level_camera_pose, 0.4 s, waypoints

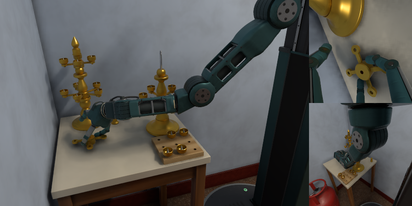R -273 501 841, -50 82 26, 57 54 -62, 87, tips 0 -78 153, 19 11 153, -49 28 153. Base. Camera 1252, -1 41 91, 100 3 0
R432625460450582526557554438087t500500500i500500500m500500500 B500500500

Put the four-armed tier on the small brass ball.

R432625460450582526557554438062i491494501m513492500
